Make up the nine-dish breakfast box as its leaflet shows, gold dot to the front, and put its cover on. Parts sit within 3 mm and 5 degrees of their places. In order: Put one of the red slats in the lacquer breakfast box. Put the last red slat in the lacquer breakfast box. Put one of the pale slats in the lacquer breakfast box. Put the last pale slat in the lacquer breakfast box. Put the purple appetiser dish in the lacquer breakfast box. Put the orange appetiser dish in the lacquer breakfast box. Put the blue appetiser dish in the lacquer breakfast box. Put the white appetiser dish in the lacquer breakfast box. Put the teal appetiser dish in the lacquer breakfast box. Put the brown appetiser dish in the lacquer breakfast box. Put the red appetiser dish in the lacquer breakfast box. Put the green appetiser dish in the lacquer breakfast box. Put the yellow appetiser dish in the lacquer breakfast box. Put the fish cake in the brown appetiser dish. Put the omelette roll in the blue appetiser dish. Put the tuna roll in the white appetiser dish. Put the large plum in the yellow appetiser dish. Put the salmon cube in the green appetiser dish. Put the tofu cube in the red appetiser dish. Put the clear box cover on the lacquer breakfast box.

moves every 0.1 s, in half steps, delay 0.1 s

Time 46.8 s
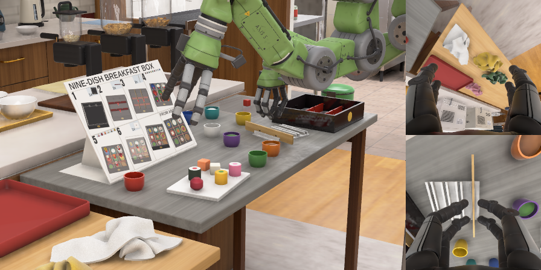C516 R553644784500600499421500438016t519484646i518516647m482516646r482485646e615592740 L488581573463593493518500402126t518574647i518426647m482426647r482574647e557570617

R500544504
R504532500
R504516500
hold
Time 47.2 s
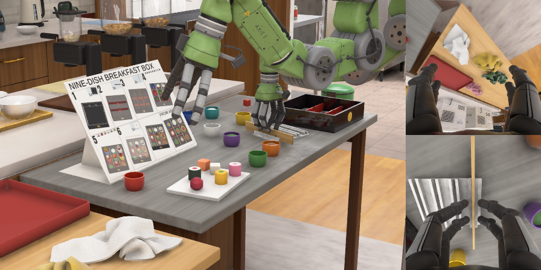C516 R553653785500600500422500438016t519484646i518516647m482516646r482485646e615594739 L488581573463593493518500402126t518574647i518426647m482426647r482574647e557570617

R502500500500500500500
hold
Rt500502500i500497500m500498500r500502500
Rt500505500i500495500m500496500r500504500
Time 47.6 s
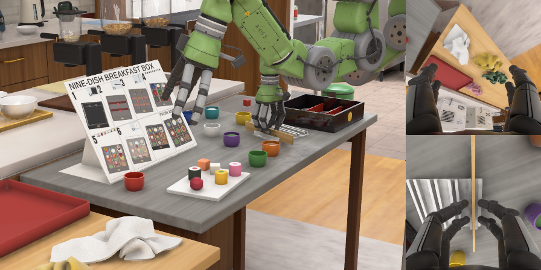C516 R553653785500600500422500438016t519484646i518516647m482516646r482485646e615594740 L488581573463593493518500402126t518574647i518426647m482426647r482574647e557570617

hold
Rt500505500i500495500m500496500r500504500
Rt500505500i500495500m500496500r500504500
Rt500505500i500495500m500496500r500504500
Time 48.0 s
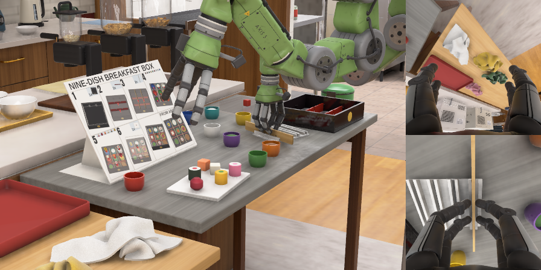C516 R553653785500600500422500438004t519490647i518510647m482511646r482489646e615594739 L488581573463593493518500402126t518574647i518426647m482426647r482574647e557570617

Rt500505500i500498500m500496500r500504500
Rt500499499i500500499m500496500r500502500
Rt500509495i500485493m500488494r500512494
Rt500518490i500472484m500475486r500525486
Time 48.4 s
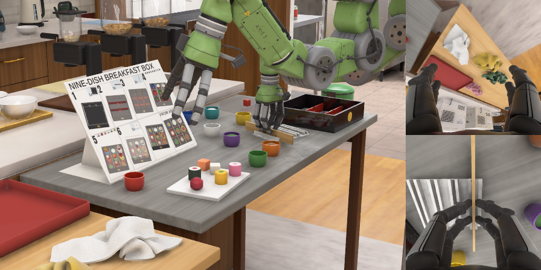C516 R553653785500600500422500438002t519491646i518509647m482509647r482491647e615594739 L488581573463593493518500402126t518574647i518426647m482426647r482574647e557570617

Rt500526485i500464476m500467477r500534477
Ri500465477
Rm500468479
Rr500532479
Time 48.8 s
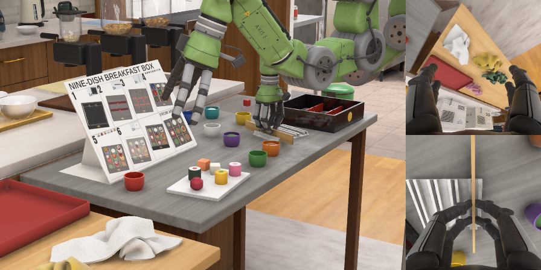C516 R553653785500600500422500438000t519493646i518508646m482507645r482493645e615594739 L488581573463593493518500402126t518574647i518426647m482426647r482574647e557570617

hold
R502496500
R502480500
R502462500
R502438502
R508422506500498500500
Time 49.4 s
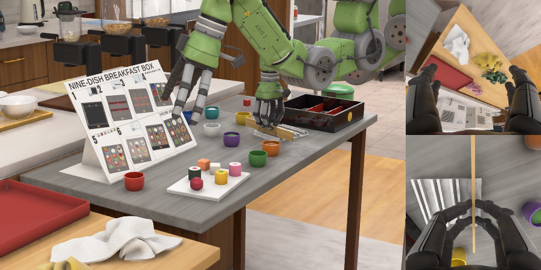C516 R553647785500600500422500438000t519493646i518508646m482507645r482493645e615592740 L488581573463593493518500402126t518574647i518426647m482426647r482574647e557570617

R525420525498494500500
R544432548498488498500
R564460573500484498500
R579486592500480500500
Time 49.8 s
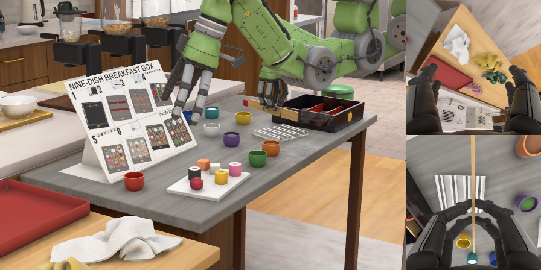C516 R559632792499600500426500433000t519493646i518508646m482507645r482493645e616587743 L488581573463593493518500402126t518574647i518426647m482426647r482574647e557570617

R587500599500478500500
R587498601500478498500
R587498599500478498500
R587498599502476498500
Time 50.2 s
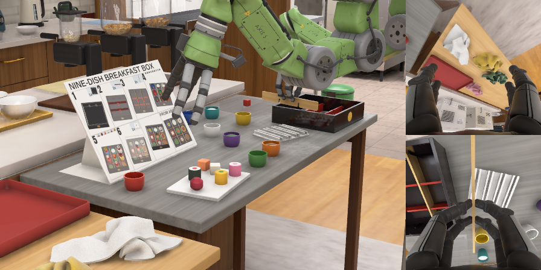C516 R574632810499600499435499424000t519493646i518508646m482507645r482493645e619585749 L488581573463593493518500402126t518574647i518426647m482426647r482574647e557570617

R587500599502476498500
R587498599502478500500
R587498597502478500500
R583500592502478500500
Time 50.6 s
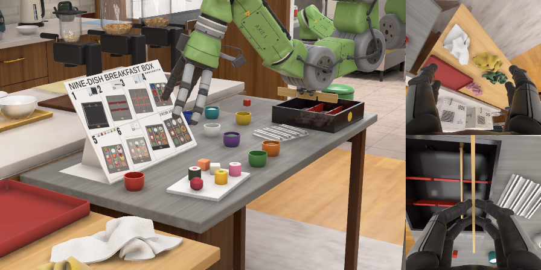C516 R595632833499600499451499413000t519493646i518508646m482507645r482493645e623580765 L488581573463593493518500402126t518574647i518426647m482426647r482574647e557570617

R570508580502482498500
R555516563502486498500
R532524536
R513526513
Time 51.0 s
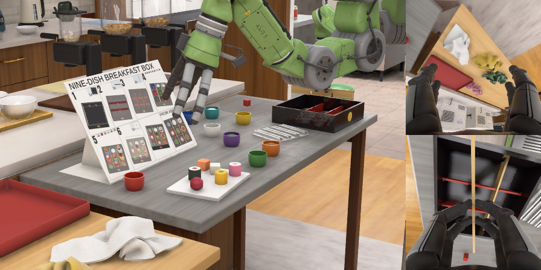C516 R608634849500600499462499408000t519493646i518508646m482507645r482493645e626576775 L488581573463593493518500402126t518574647i518426647m482426647r482574647e557570617

R502516500
R500504498
hold
R500500498502498500500
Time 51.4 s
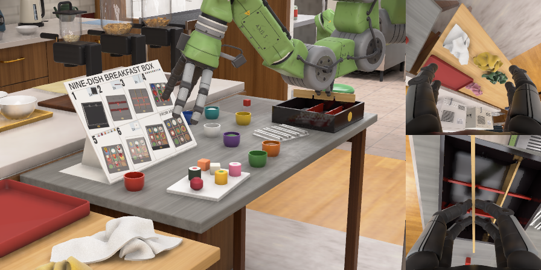C516 R609637850500600499462499407000t519493646i518508646m482507645r482493645e626577775 L488581573463593493518500402126t518574647i518426647m482426647r482574647e557570617

hold
hold
hold
hold
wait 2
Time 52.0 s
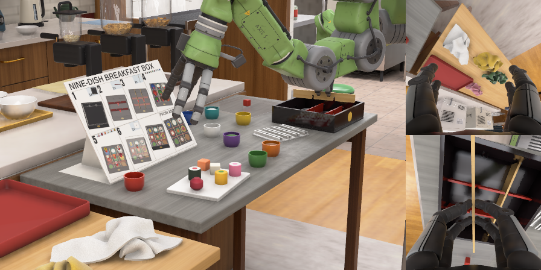C516 R609637849500600500463500407000t519493646i518508646m482507645r482493645e626577774 L488581573463593493518500402126t518574647i518426647m482426647r482574647e557570617

hold
R502502498
R502506498500498502500
R502510498500500502500
R502514498500504500500
R500516498500514500500
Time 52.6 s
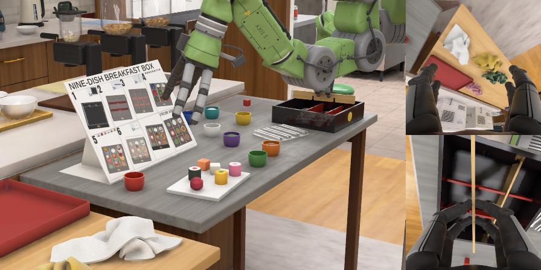C516 R609639849500600500463500407000t519493646i518508646m482507645r482493645e626578774 L488581573463593493518500402126t518574647i518426647m482426647r482574647e557570617

R500518498502524500500
R500518496502530500500
R500518496500528500500
R498516498500518500500
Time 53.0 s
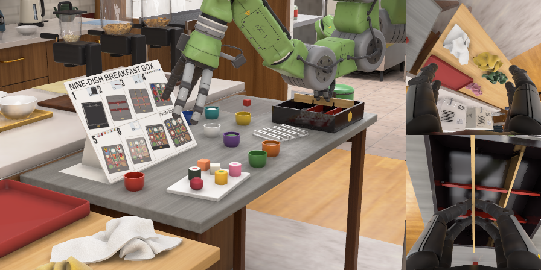C516 R609643849500600501449500414000t519493646i518508646m482507645r482493645e626580774 L488581573463593493518500402126t518574647i518426647m482426647r482574647e557570617

R498514498500508500500
R500510500
R500506500
R502502502
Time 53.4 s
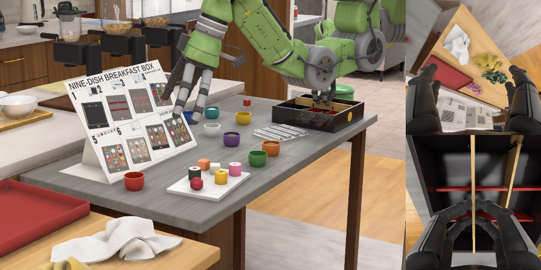C516 R608646849500600500442500418000t519493646i518508646m482507645r482493645e626581774 L488581573463593493518500402126t518574647i518426647m482426647r482574647e557570617

R504500504
R504500504
R504500504
R506500504
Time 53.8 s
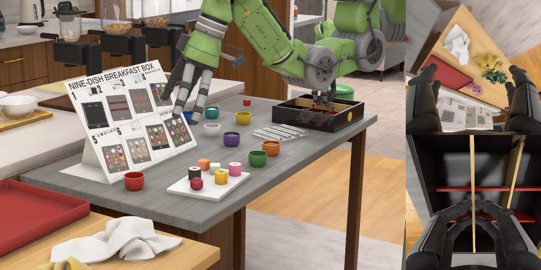C516 R609647849500600500442500418000t519493646i518508646m482507645r482493645e626581774 L488581573463593493518500402126t518574647i518426647m482426647r482574647e557570617

R506500504
hold
R502500498
R500500496
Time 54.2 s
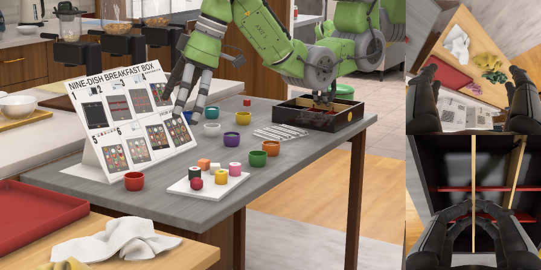C516 R609647850500600500442500418000t519494646i518508646m482507645r482493645e626581775 L488581573463593493518500402126t518574647i518426647m482426647r482574647e557570617

R498500494
R498500494
hold
R500502498
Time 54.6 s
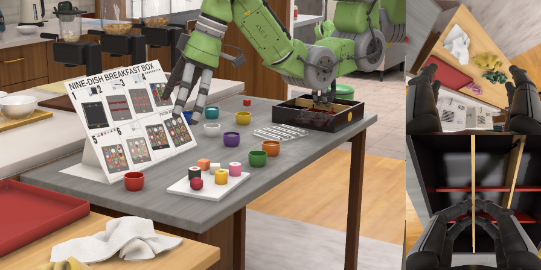C516 R609647849500600500442500418000t519493646i518508646m482507645r482493645e626581774 L488581573463593493518500402126t518574647i518426647m482426647r482574647e557570617

R502504502
R502504502
R502502500
hold
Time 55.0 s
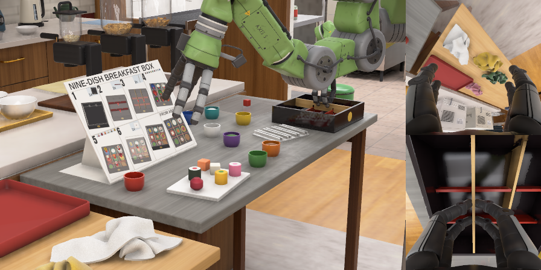C516 R609648849500600500442500418000t519494646i518508646m482507645r482493645e626581774 L488581573463593493518500402126t518574647i518426647m482426647r482574647e557570617

hold
hold
R502510500
R500520500
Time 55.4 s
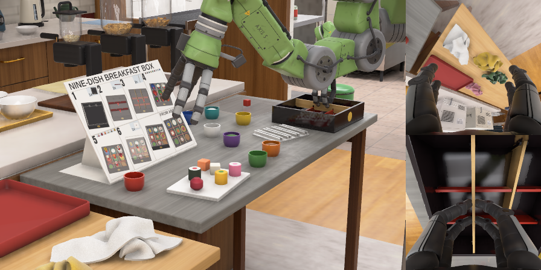C516 R609648849500600500442500418000t519494646i518508646m482507645r482493645e626581774 L488581573463593493518500402126t518574647i518426647m482426647r482574647e557570617

R500522500
R500518498
R502510500
hold
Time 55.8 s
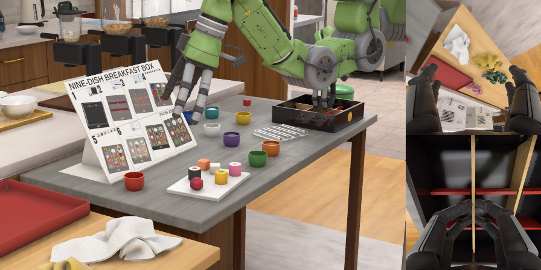C516 R609652849500600500442500418000t519494646i518508646m482507645r482493645e626582774 L488581573463593493518500402126t518574647i518426647m482426647r482574647e557570617

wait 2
Rt500512494i500481491m500483491r500518491
Rt500501500i500499500m500499500r500501500
Rt500499500i500501500m500501500r500499500
R500500498t500498500i500501500m500501500r500499500
Rt500498499i500501499m500501499r500499499
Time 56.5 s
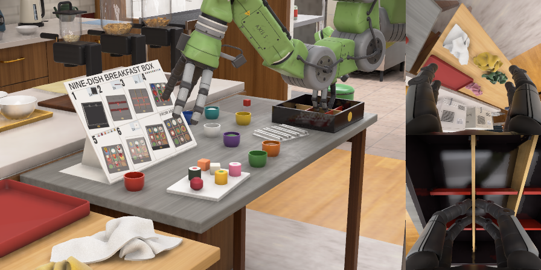C516 R609653849500600500442500418003t519492647i518510647m482509646r482491646e626582774 L488581573463593493518500402126t518574647i518426647m482426647r482574647e557570617

Rt500498499i500502499m500502499r500498499
Rt500494500i500506500m500506500r500494500
Rr500494501
Rm500504501
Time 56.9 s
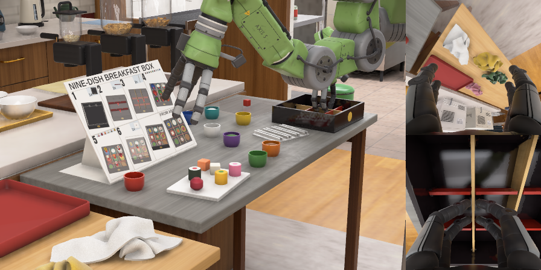C516 R609653849500600500442500418010t519487646i518513646m482513645r482487646e626582774 L488581573463593493518500402126t518574647i518426647m482426647r482574647e557570617

Rm500502501r500498501
hold
hold
R502486500
R502472500
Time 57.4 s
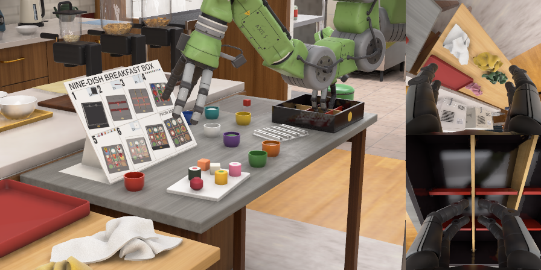C516 R609653849500600500442500418016t519485646i518516647m482516647r482484647e626582774 L488581573463593493518500402126t518574647i518426647m482426647r482574647e557570617

R502458498
R502454498
R500460498
R500472498
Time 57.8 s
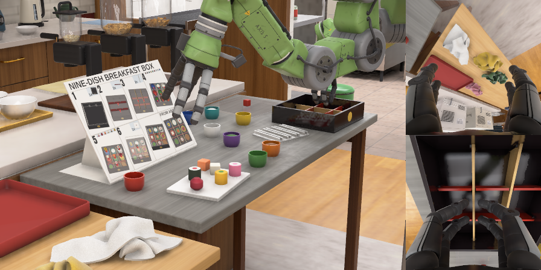C516 R609644849500600501442501418016t519485646i518516647m482516647r482484647e626581774 L488581573463593493518500402126t518574647i518426647m482426647r482574647e557570617

R502486498
R502494500
hold
hold
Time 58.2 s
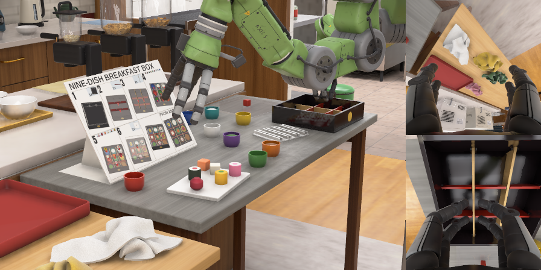C516 R609641849500600501442500418016t519485646i518516647m482516647r482484647e626580774 L488581573463593493518500402126t518574647i518426647m482426647r482574647e557570617

Rt500489501i500508500m500508500r500505500
Rt500481502i500511501m500511501
Rt500477503i500515503m500515503
Rt500477501i500515502m500515502
Rt499477499i500515502m500515502
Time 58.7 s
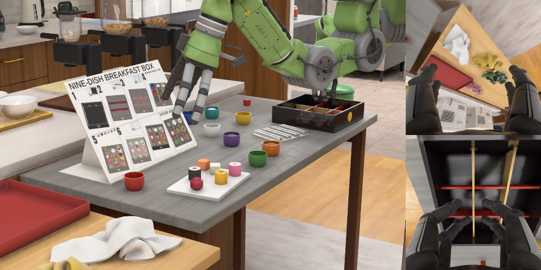C516 R609641849500600500442500418048t519465649i518528649m482528648r482488647e626580774 L488581573463593493518500402126t518574647i518426647m482426647r482574647e557570617

Rt499476498i500515501m500515501
Rt500477496i500515500m500515500
Rt500478494i500515499m500515499
Rt500482494i500515498m500515498
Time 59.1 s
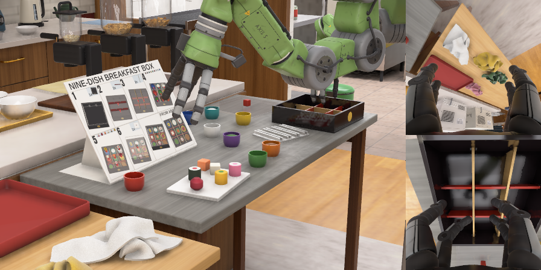C516 R609641849500600500442500418094t518436646i518545650m482545650r482489647e626580774 L488581573463593493518500402126t518574647i518426647m482426647r482574647e557570617

Rt500487496i500515498m500515498
Rt500492498i500515497m500513498
Rt500493498i500515496m500510499
R502496498i500509498
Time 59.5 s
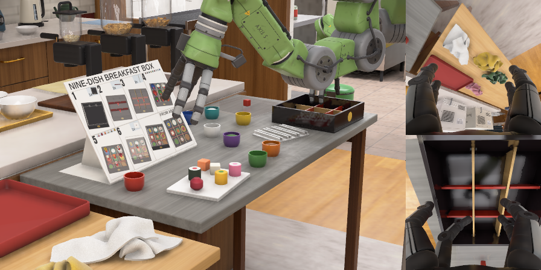C516 R609641849500600500442500418126t518419641i518563647m482562648r482489647e626580774 L488581573463593493518500402126t518574647i518426647m482426647r482574647e557570617

R502482498t500496498i500509497m500504499
R500466496t500496498i500508497m500504499
R487456485500496500500i500508497
R467454470500488500500i500508497
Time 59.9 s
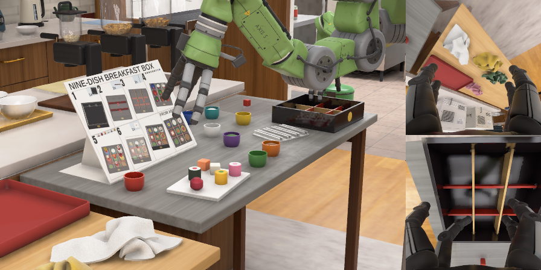C516 R609638849500600500442500418126t518415639i518572644m482567647r482489647e626579774 L488581573463593493518500402126t518574647i518426647m482426647r482574647e557570617

R443468449500480500500t500498500i500508497
R424488430498474502500t500498500i500508496
R412500419496472502500t500498499i500508496
R410500419498472500500t500496498i500508496
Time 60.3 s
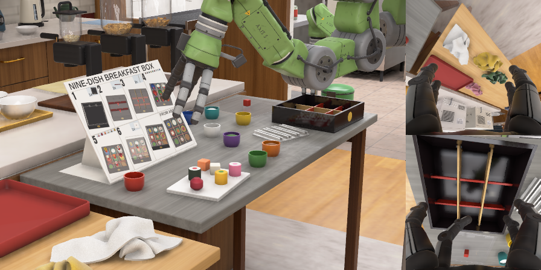C516 R597632839499600501454500411126t518411638i518582641m482569647r482489647e623580767 L488581573463593493518500402126t518574647i518426647m482426647r482574647e557570617

R410500419498470500500t500496497i500506497
R412500419498470500500t500497498i500505497
R410500417496470502500t500497498i500504498
R410500417496470502500t500499499i500504498
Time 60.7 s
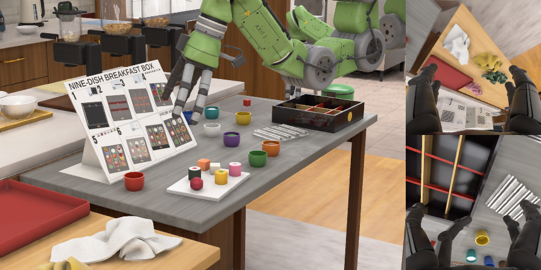C516 R578632822500600500474500404126t518407636i518589637m482569646r482489647e617582757 L488581573463593493518500402126t518574647i518426647m482426647r482574647e557570617

R410500419498470502500t500499500
R410500419498472502500t500499499i500503498
R410500417498472500500t500499500i500503498
R410498417498470500500t500498499
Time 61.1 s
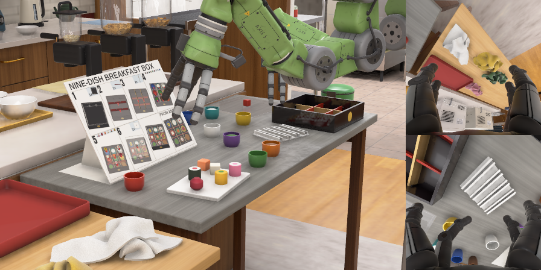C516 R558632805500600499495499400126t518406635i518594635m482569646r482489647e611582751 L488581573463593493518500402126t518574647i518426647m482426647r482574647e557570617

R410498417498470502500
R410500417498472502500t500498498i500502499
R410502419498472502500t500497498
R416508424498472502500
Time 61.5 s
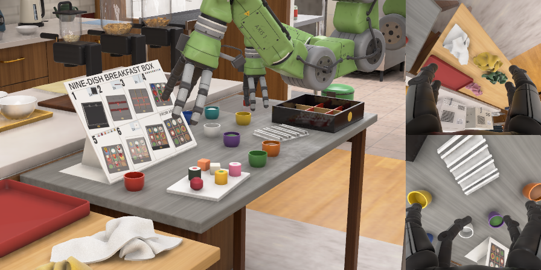C516 R538632787501600498517498401126t518404634i518596633m482569646r482489647e601581747 L488581573463593493518500402126t518574647i518426647m482426647r482574647e557570617

R439526443498480502500t500499499i500502499
R464546464498488502500t500498498
R487546485t500498498i500502498
R498534498t500499499i500503498
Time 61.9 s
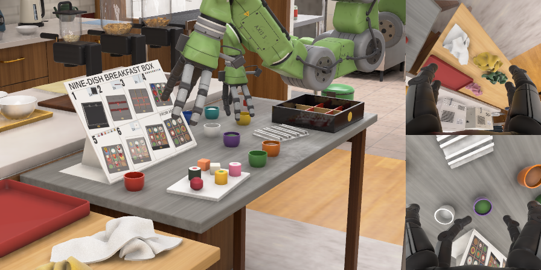C516 R523639773502600497532496405126t518401631i518599632m482569646r482489647e592581744 L487581573463593493518500402126t518574647i518426647m482426647r482574647e557570617

R504518504
Ri500502499
Rt500501501i500502498
hold
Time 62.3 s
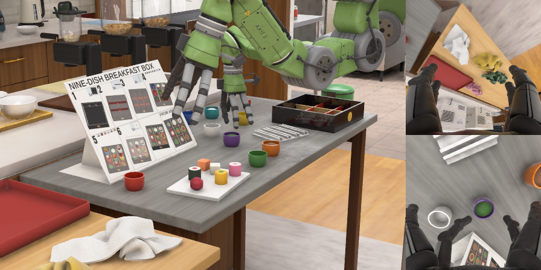C516 R523642774501600497532496405126t518400631i518602630m482569646r482489647e593582744 L488581573463593493518500402126t518574647i518426647m482426647r482574647e557570617

R502498500
hold
Rt500499499
R504500502
hold
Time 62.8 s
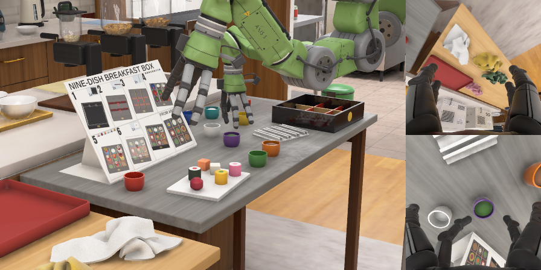C516 R523642774501600497532496405126t518401631i518604628m482569646r482489647e593582744 L488581573463593493518500402126t518574647i518426647m482426647r482574647e557570617

hold
Rt500501501
hold
R504504500
R504516502
R504528502t500499499
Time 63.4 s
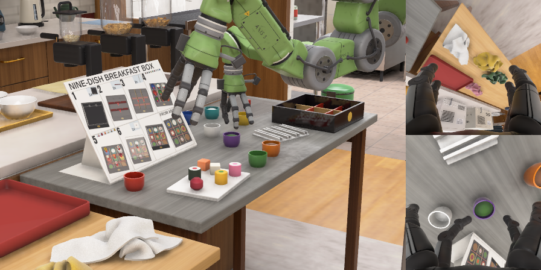C516 R523643774501600497532497405126t518401632i518604628m482569646r482489647e593582744 L488581573463593493518500402126t518574647i518426647m482426647r482574647e557570617

R502536502
R502536500
R502528500
R502516500t500501501
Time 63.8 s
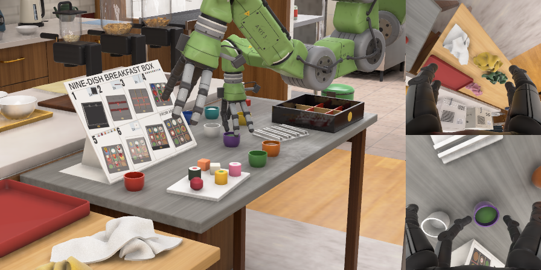C516 R523650774502600496532496405126t518400631i518604628m482569646r482489647e593584744 L488581573463593493518500402126t518574647i518426647m482426647r482574647e557570617

R504506500
hold
hold
Rt500499499
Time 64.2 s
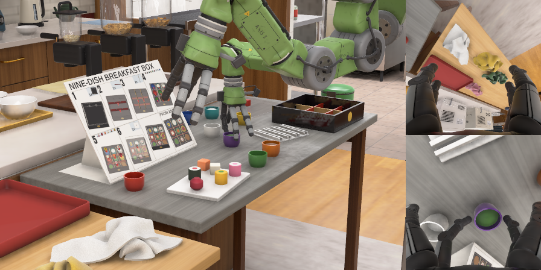C516 R523652774501600497532496405126t518401632i518604628m482569646r482489647e593584744 L488581573463593493518500402126t518574647i518426647m482426647r482574647e557570617

Rt500504504m500494502r500508497
Rt500499499m500492502
Rm500492502r500507497
Rt500495495m500494501r500504498
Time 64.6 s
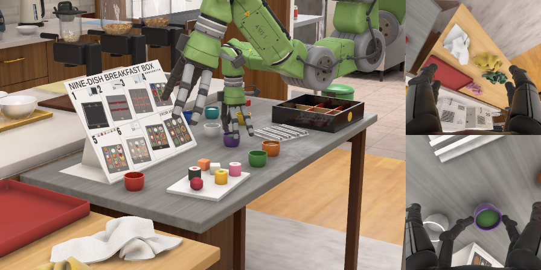C516 R523652774501600497532496405126t518402633i518604628m482563648r482495645e593584744 L488581573463593493518500402126t518574647i518426647m482426647r482574647e557570617

Rt500498498m500495500r500504497
Rt500501500m500494501r500505497
Rr500506497
Rt500502501r500507496
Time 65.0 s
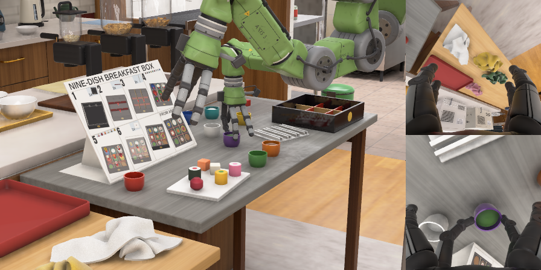C516 R523652774501600497532496405126t518401630i518604628m482561648r482496643e593584744 L488581573463593493518500402126t518574647i518426647m482426647r482574647e557570617

Rt500502502
Rt500503502
Rr500506497
hold
hold
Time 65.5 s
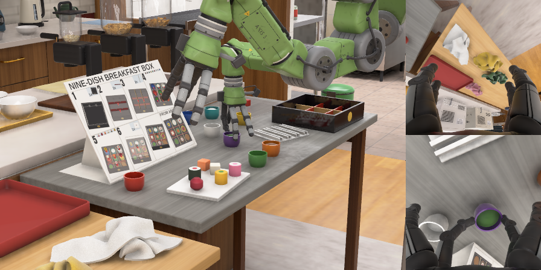C516 R523652774501600497532497405126t518404633i518604628m482562648r482497643e593584744 L488581573463593493518500402126t518574647i518426647m482426647r482574647e557570617

R502482500
R502462500
R504438500
R510422505
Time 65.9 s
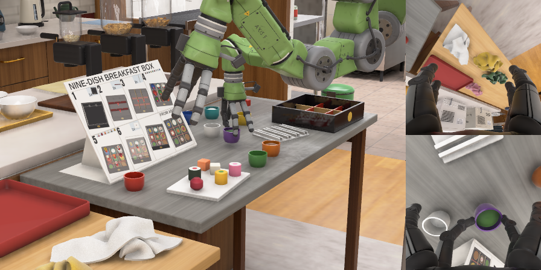C516 R523647774501600497532497405126t518404633i518604628m482562648r482497643e593584744 L488581573463593493518500402126t518574647i518426647m482426647r482574647e557570617

R533422518
R558434533500502500500
R588460549498506498500
R607484560498508498500
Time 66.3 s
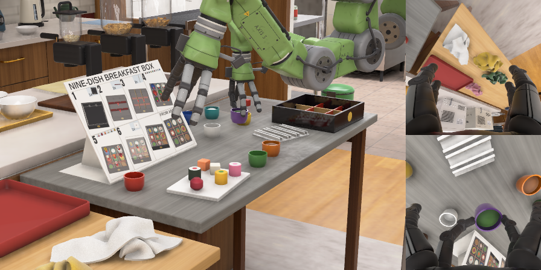C516 R534632780500600497531497405126t518404633i518604628m482562648r482497643e601582744 L488581573463593493518500402126t518574647i518426647m482426647r482574647e557570617

R615498564500506498500
R615500564500506498500
R615500562500506498500
R615500562498506498500
